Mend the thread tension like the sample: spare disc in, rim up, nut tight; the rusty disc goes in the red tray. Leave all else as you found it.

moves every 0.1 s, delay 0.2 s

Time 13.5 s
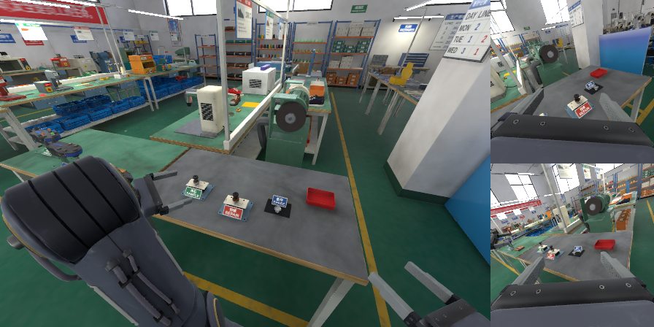C534 R579601297468514594593521529110e575540188 L449596358575519564557530424110e454537283

hold
B502503503
B507511510
B513523519
B519535528
R498500503 L498502503 B524543536
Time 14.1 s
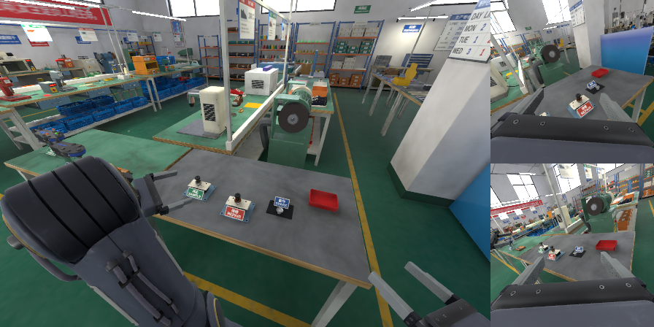C534 R579601297468513594593521529110e574540189 L449595358575519564557531424110e453537284

B528551543
B529555546
B530557547
B530556546
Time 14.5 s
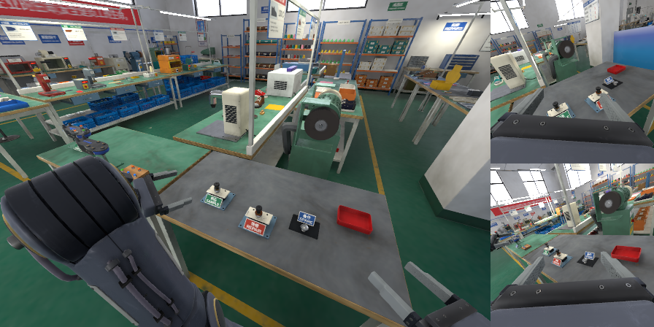C534 R579601296468514594593521529110e575540188 L449596358575519564557530424110e454537283

B528551542
B524544537
B520536531
B514525521
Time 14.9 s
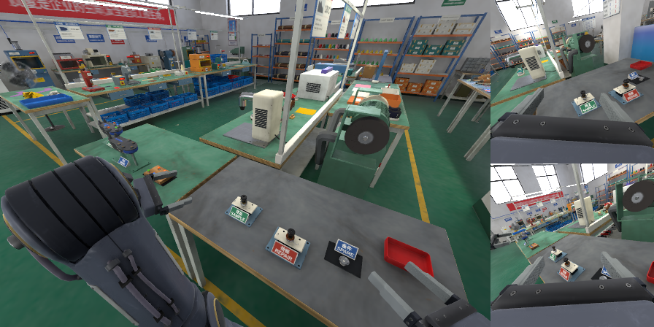C534 R579601296468514594593521528110e575540188 L449596358575519564557530424110e454537282

B508514512
hold
hold
hold
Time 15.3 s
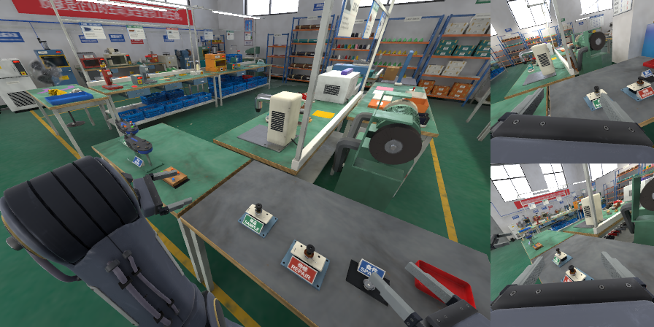C534 R580601296468514594593521528110e575540187 L449596358575519564557530424110e454537282

hold
hold
hold
hold
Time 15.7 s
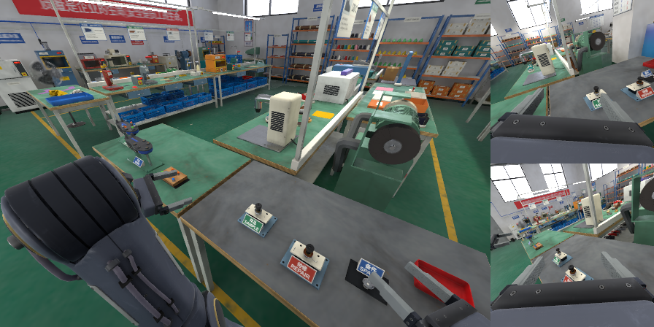C534 R579601296468514594593521529110e575540188 L449596358575519564557530424110e454537283

R503503500498500499497 L506501498502501503500
R507507501495499497489 L513504496505502508495
R512511502491499495500 L525508493509504516500
R515514503486498493478 L534511490514507525489
R516516503482497490500 L541513488518511533500
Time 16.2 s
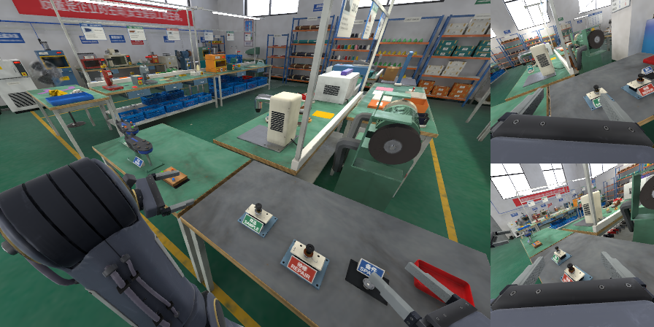C534 R582603297468522592594520528102e575540189 L455598357574523563551542425105e456536277

R517517503480497489489 L541514488519515538494
R517516504478497488500 L540514488519518540500
R516515504478496488487 L536513489517521540494
R516516503478495488500 L534512491515523539500e507505475
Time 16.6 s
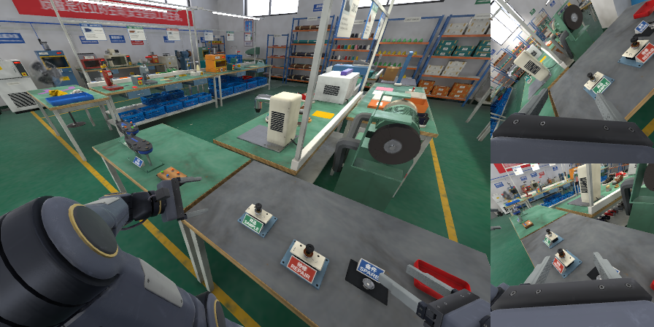C534 R588610299469548582595514528077e577539192 L470603353569542558511574434093e460537258

R518518503478495488483 L533511491514526538494e506503483
R521520504478494488500 L531510491512529536500e503502491
R523523505479492488494 L530510492511531534494e500500499
R525526506483491489500 L530510492510534533500e499498507
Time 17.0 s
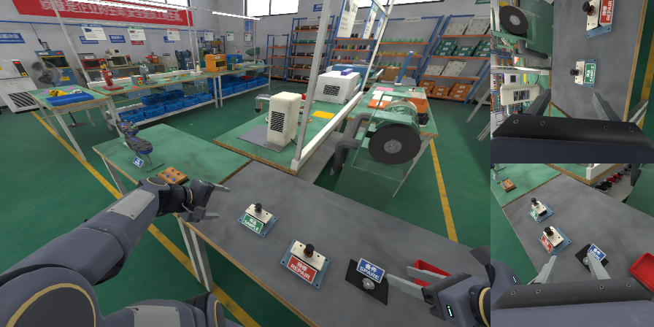C534 R595617301475575561595506532047e581539203 L485608349556568548446574459081e462538250

R526526505488492492500 L531510491508536531494
R521521503493495495500 L530510491506538529500
R513513502497497497500 L530511491505539527494
R505505501 L530510491504541524500
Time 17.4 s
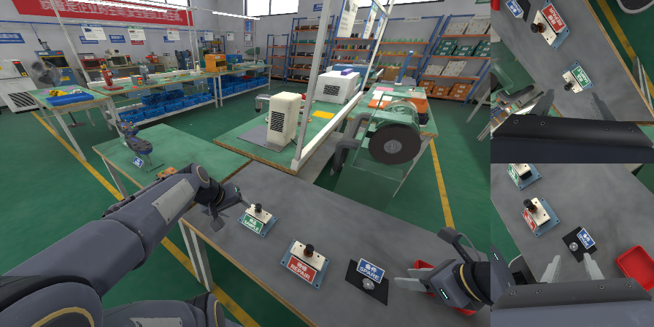C534 R607628303481590538590501543044e586540218 L499614345537588531407535512069e460537255

L531510490503543522494
L531511491502544520500
L531511491501544517494
L533511490500546515500
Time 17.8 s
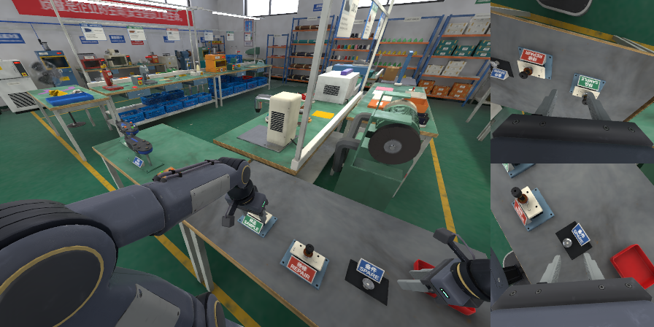C534 R608630304481591538590500544044e587540220 L511618342522596518422506562057e454536275

L534511490500546513497
L536512490499547511500e506531586
L538513490499547509500
L541514489498547507500
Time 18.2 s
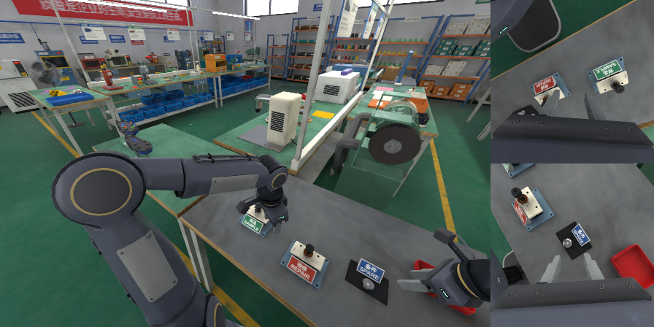C534 R608630304482591538590500544044e586540220 L526622339509599508478495597048e452545309

L543515487498546506500
L543516487499542504500
L538514488499533502500
L528510491499523501500e531520520
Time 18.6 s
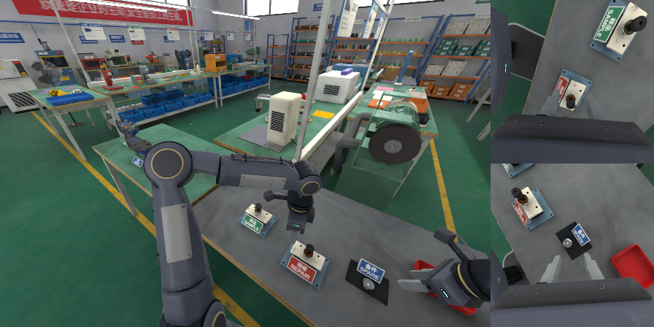C534 R608630304482591538590500543044e586540219 L543629334501600501545499589048e468558332

L517506495500513500500e520514512
L507502497500505500500
L502500498
hold
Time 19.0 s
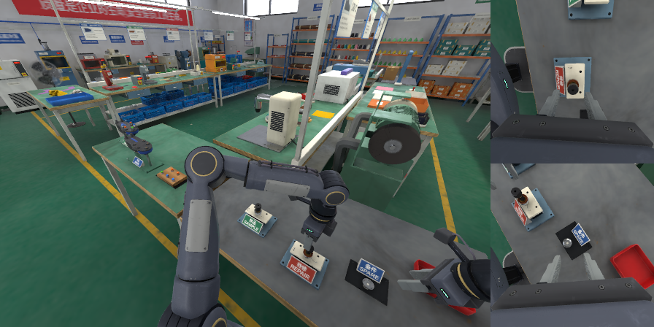C534 R608630303482591538590500544044e586540219 L554633332500600500569500572048e477564338

hold
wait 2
R499499499 L498499499
hold
hold
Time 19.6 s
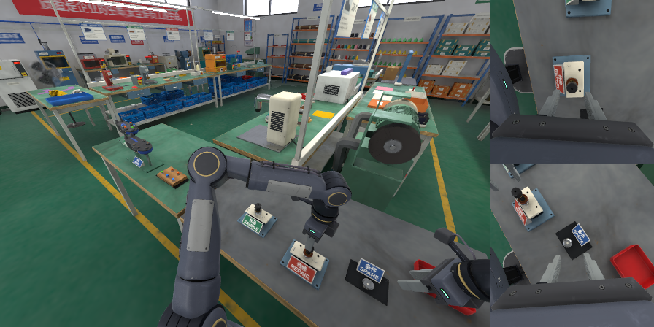C534 R608630303481591538590500544044e586540219 L554633331499600500569501572048e477564338

hold
L499504499500500500495
L499509500500500500491
L499516500
L499520499
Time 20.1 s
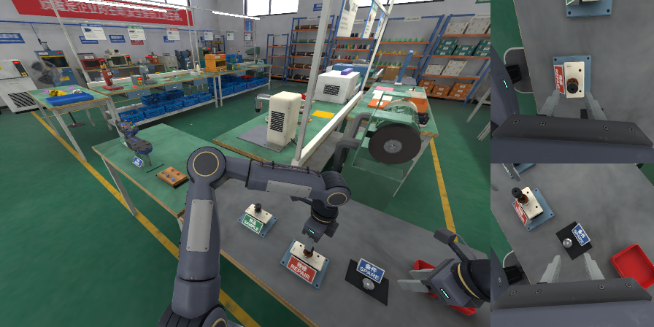C534 R608629303481591538590500544044e586540219 L554634331499600500569501572048e477565339

L499518499
L499513500
L499508499
L500504499
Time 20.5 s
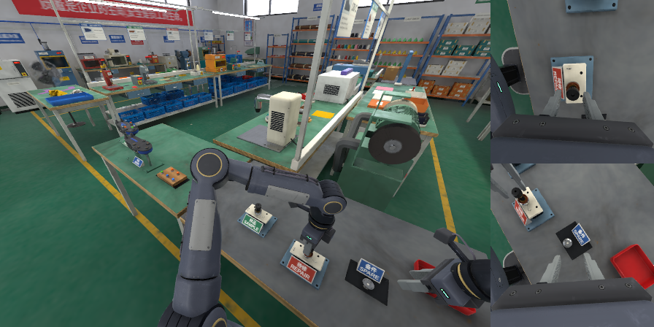C534 R608629303481591538590500544044e586540219 L554641331499600499569501572039e478567340

L500501499
hold
L499500499500500499478
hold
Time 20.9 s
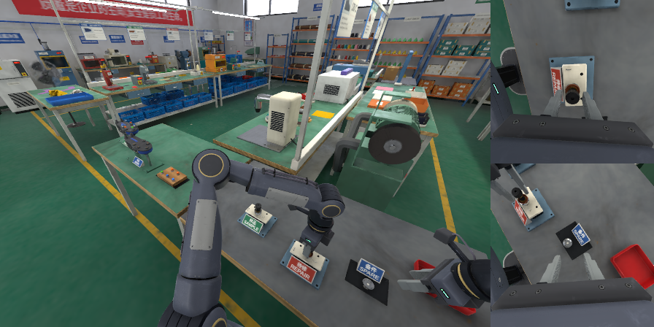C534 R608629303481591538590500544044e586540219 L554643331499600500569501572039e478567341

hold
hold
hold
L499499499
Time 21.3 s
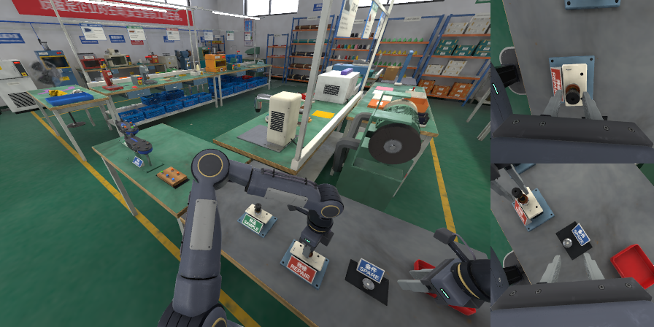C534 R608629303481591538590500544044e586540219 L554643331500600500569500572028e478567341

L499499499500498501500
L499499499500486501492
L499499499500470500500e502494495
L499499499500456500500
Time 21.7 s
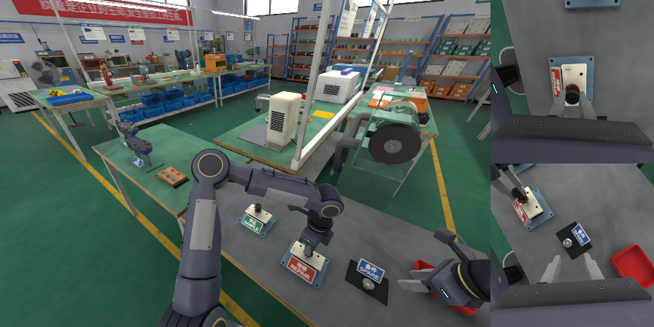C534 R608629303481591538590500544044e586540219 L554643331500600500567500574024e478567340

L499499499500448500500
L499499499500446500500e503488489
L499499499500446500500
L499499499500444500500
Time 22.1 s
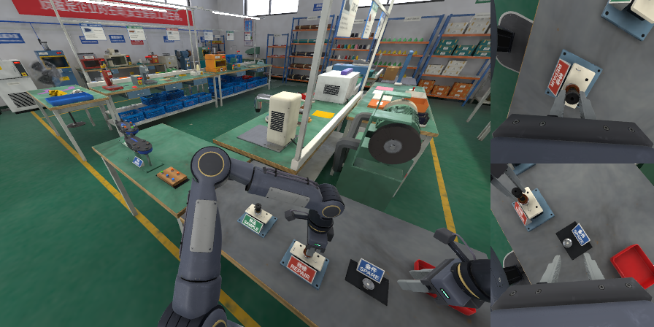C534 R608629303481591538590500544044e586540219 L554643332500600500508500600024e479562336

L499499499500444500500e504489489
L499499499500444500500
L499499499500444500500
L499499499500445500500
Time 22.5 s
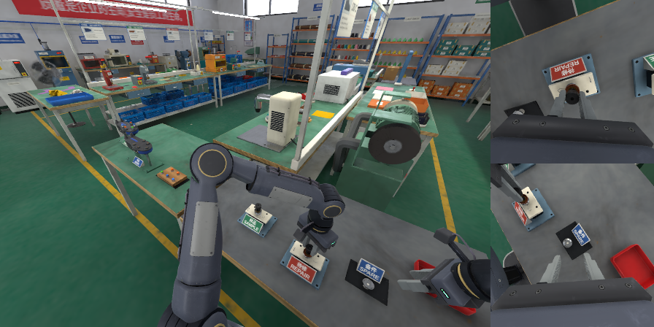C534 R608629303481591538590500544044e586540219 L554643332500600500433500574024e480557331

L499499499500444500500e504492490
L499499499500444500500
L499499499500444500500
L499499499500444500500
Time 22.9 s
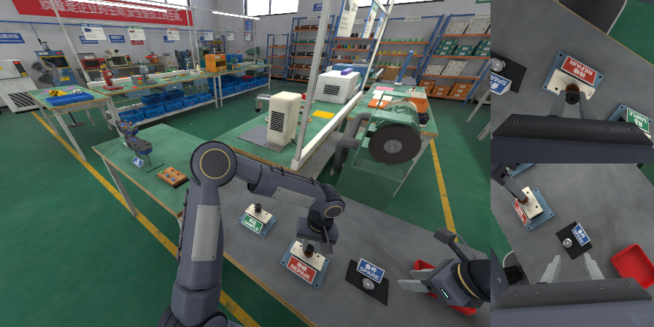C534 R608630303481591538590500544044e586540219 L554643332500600500400500502024e482553326

L499499499500445500500e505494491
L499499499500453500500
L499499499500463500510
L499499499500478500500
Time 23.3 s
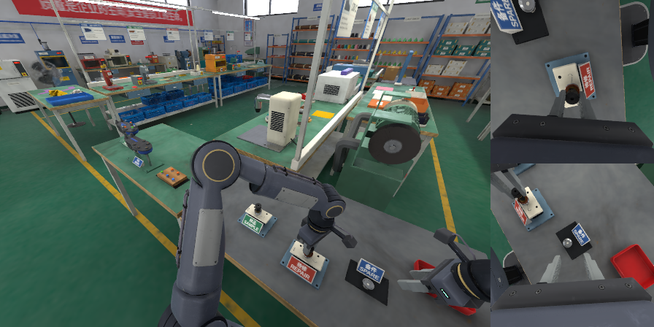C534 R608630303481591538590500544044e586540219 L554643332500600500434500424024e484549321

hold
hold
hold
hold
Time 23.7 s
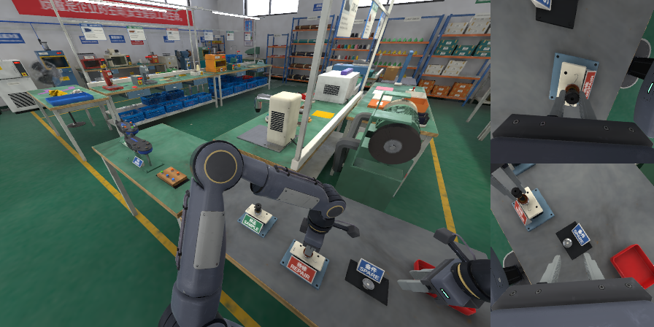C534 R608630303481591538590500544044e586540219 L554643332500600500451500413035e485549320

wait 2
L500500499500514500500
L500500499500530500500
L499499500500544500500e495507511
L499499500500551500500
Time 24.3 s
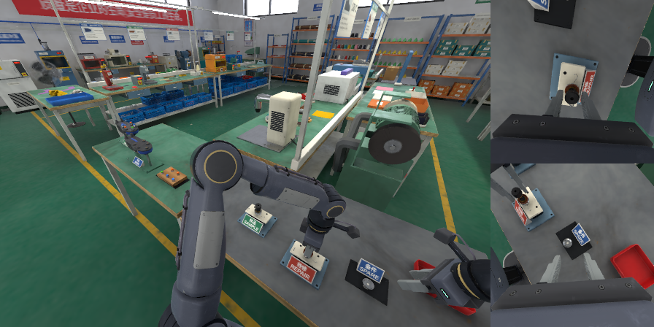C534 R608630303481591538590500544044e586540219 L554643331500600500433500426034e485549321

L499499500500554500500
L499499499500555500500
L499500499500556500500e495510513
L500500499500557500500
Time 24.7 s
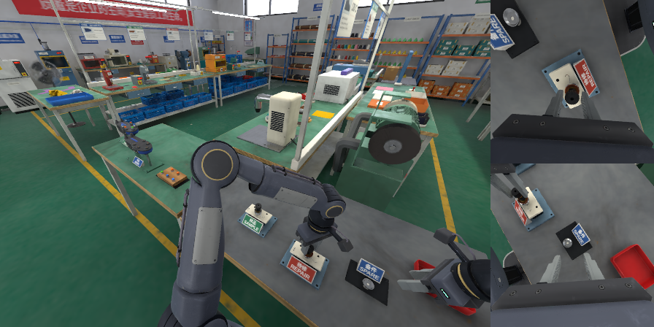C534 R608630303481591538590500544044e586540219 L554643332500600500400500493034e482552325

L499500499500556500500
L499499499500555500500e496511513
L499499500500555500500
L500499500500555500500
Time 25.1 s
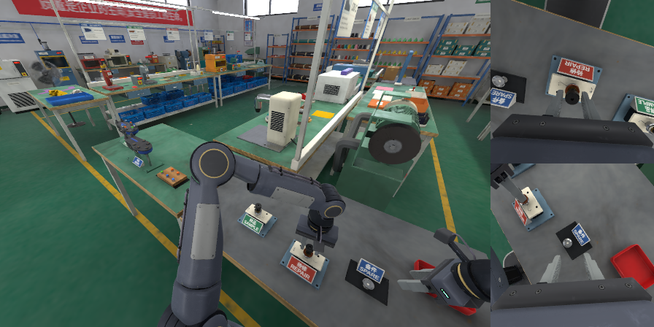C534 R608629303481591538590500544044e586540219 L554643331500600500427500568034e480557331

L500500499500556500500e498513513
L499500499500555500500
L499500500500556500500
L499499499500555500500e498515513
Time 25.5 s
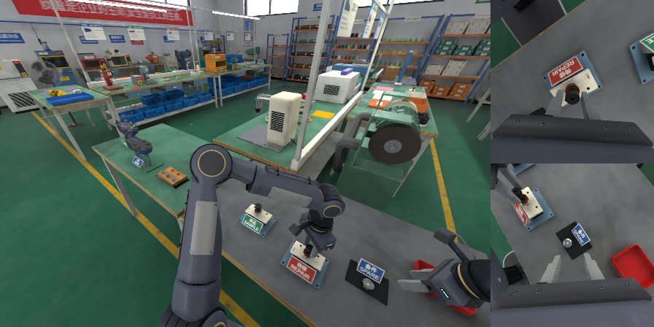C534 R608630303481591538590500544044e586540219 L554643331500600500490500599034e479562336

L499499499500555500500
L500500500500555500500
L500500500501555500500e500516512
L499500499500556500500
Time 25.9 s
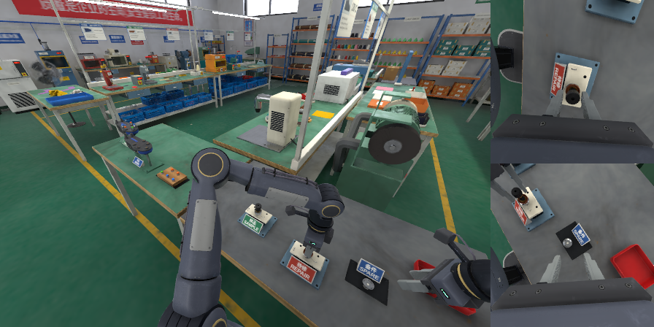C534 R608630303481591538590500544044e586540219 L554643331500600500564500577034e478568341

L499499499500556500500
L500499499500555500500e500517510
L500499499500556500500
L499500499500556500500
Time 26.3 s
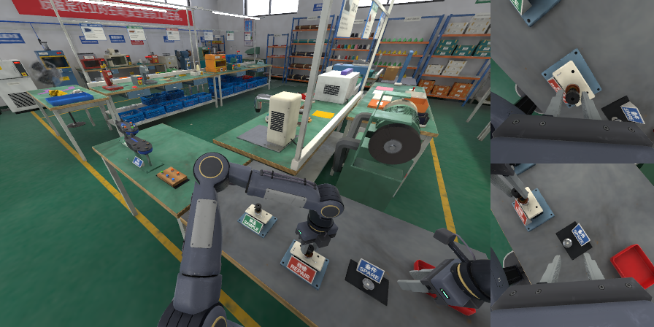C534 R608630303481591538590500544044e586540219 L554643331500600500600500505034e478575345

L499499500500555499500e499518510
L499500499500554500500
L499500499500547500500
L500499499500537500500
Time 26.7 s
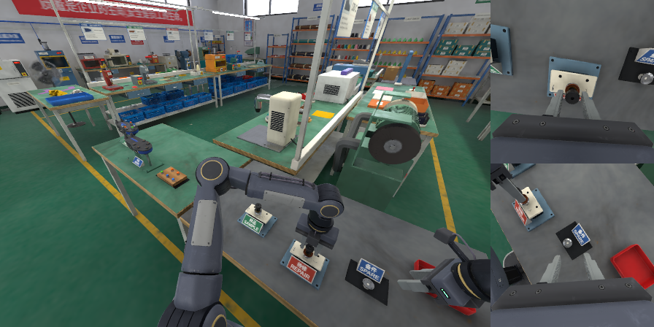C534 R608629303482591538590500544044e586540219 L554643332500600500572500431034e478582349

L500499499500522500500e501509504
hold
L499500500500501500500
L499500499500500500482
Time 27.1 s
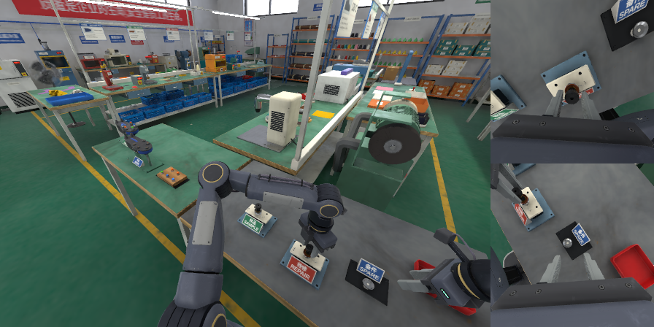C534 R608629303481591538590500544044e586540219 L554643331500600500534500406034e478585351

hold
hold
hold
L500499499
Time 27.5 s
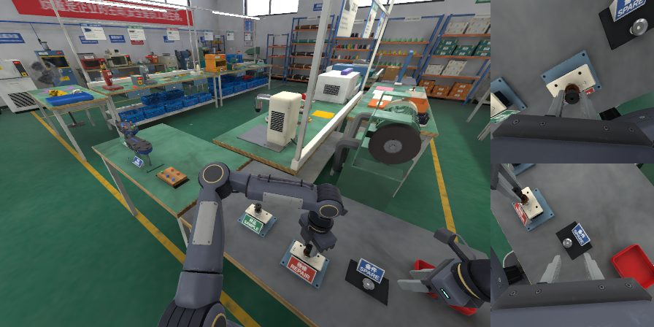C534 R608629303481591538590500544044e586540219 L554643331500600500534500406024e478585351

hold
L500499499500498500492
L500499499500485500500
L500499499500470500500
L500499499500456500500e499488495
L500499499500447499500
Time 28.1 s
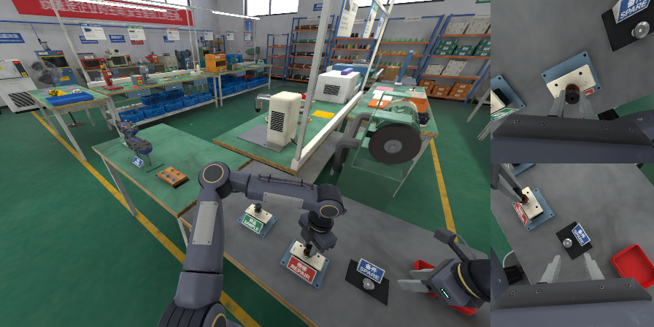C534 R608629303482591538590500544044e586540219 L554643331499600500554500416024e478582350

L500499499500443500500e499485492
L499499499500444500500
L499499499500444500500
L499499500500443500500e500485491
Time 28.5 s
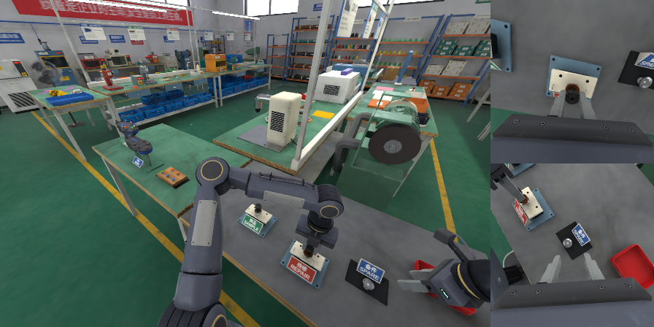C534 R608629303481591538590500544044e586540219 L554643331500600500595500470024e478576346

L499499500500443500500
L499499500500443500500
L499499499500443500500e502485489
L499499499500443500500
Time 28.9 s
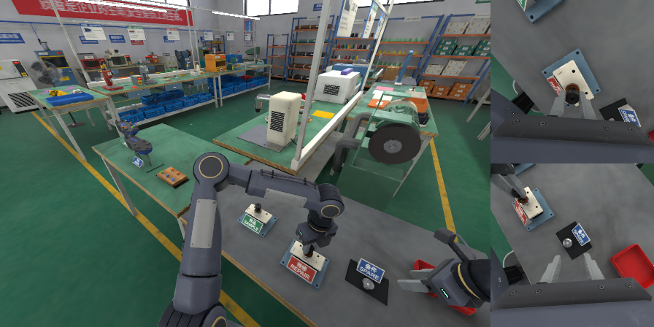C534 R608629303481591538590500544044e586540219 L554643331500600500587500550024e478569342

L499499499500443500500e502487489
L498499499500442500500
L498499499500442500500
L498499499500443501500e504487489
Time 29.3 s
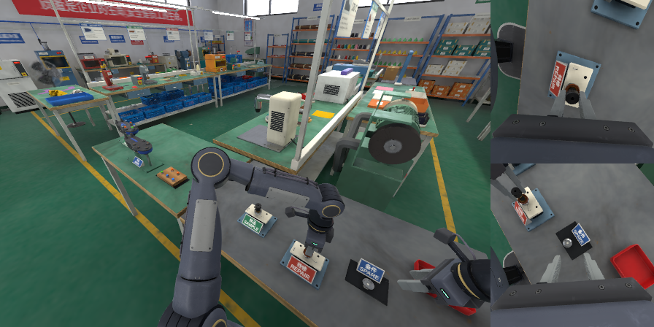C534 R608629303481591538590500544044e586540219 L554643331500600500521500598024e479563337

L498499499500443501500
L498499499500442501500
L498499498500443500500e504490488
L498499498500444500500
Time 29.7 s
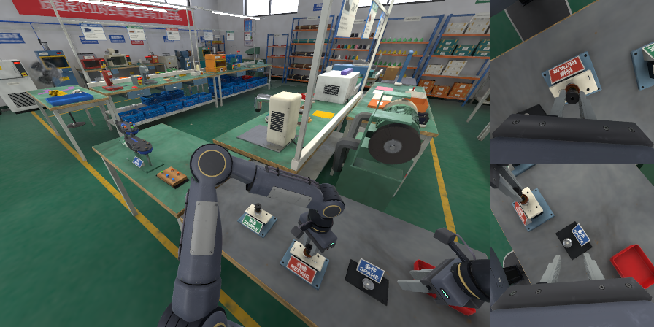C534 R608630303482591538590500544044e586540219 L554643332500600500441500581024e480557331

L499499498500444500500
L499499498500443500500
L499499498499443500500e505493491
L499499498499444500500
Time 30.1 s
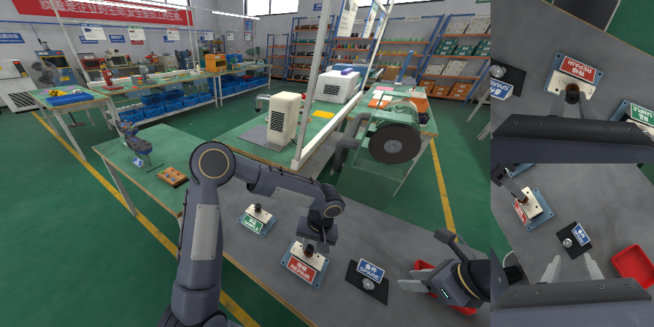C534 R608629303481591538590500544044e586540219 L554643332500600500400500500024e482553326

L499499498500443500500
L499499498500444500500
L499499498500451500500e504496492
L499499498500461500511
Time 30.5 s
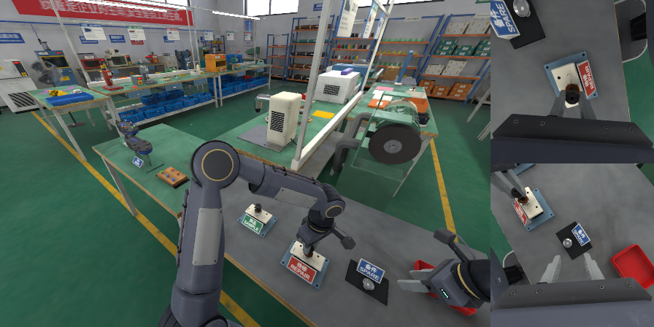C534 R608630303481591538590500544044e586540219 L554643332500600500425500434024e484549321

L500499498500478500500
hold
hold
hold
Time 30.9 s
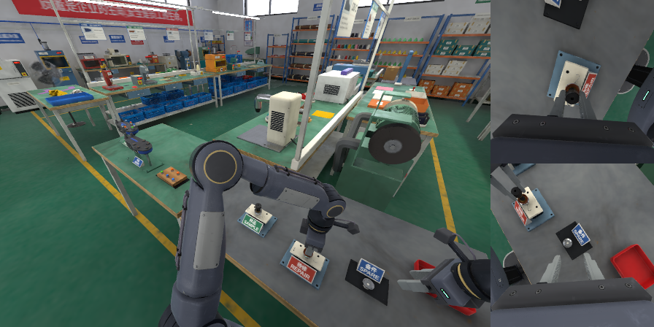C534 R608629303481591538590500544044e586540219 L554643332500600500464500407024e485548319

hold
L499499500500500500500
hold
hold
hold
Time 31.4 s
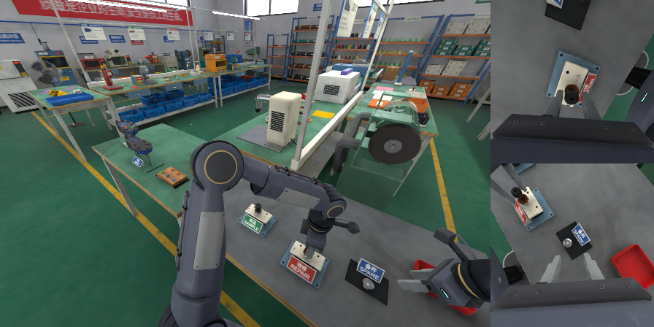C534 R608629303481591538590500544044e586540219 L554643332500600500464500407035e485548319

L499500499500515500500
L499500499500532500500
L499500500500545500500
L499500500500552500500e496508513
L500499499500557500500
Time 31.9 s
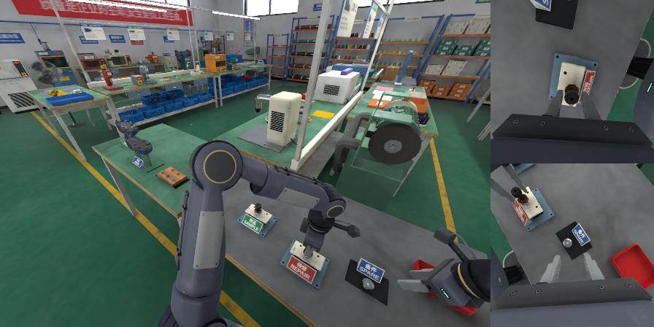C534 R608629303481591538590500544044e586540219 L554643331500600500438500422035e484549321

L499499499500556500500
L499499500500556500500
L499500500500557500500e496511514
L500500499500558500500
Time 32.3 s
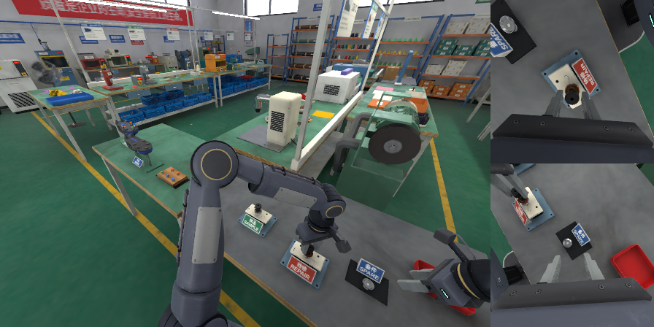C534 R608630303481591538590500544044e586540219 L554643331500600500400500491035e482553326

L499500499500558500500
L499499499500556500500e496512513
L499499499500558500500
L500499500500556500500
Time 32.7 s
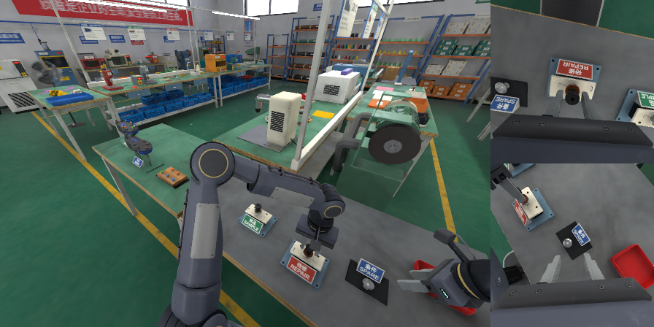C534 R608630303481591538590500544044e586540219 L554643331500600500435500576035e480557332

L500499500500556500500e498514513
L499500499500557500500
L499500499500557500500
L499500499500558500500e498516513
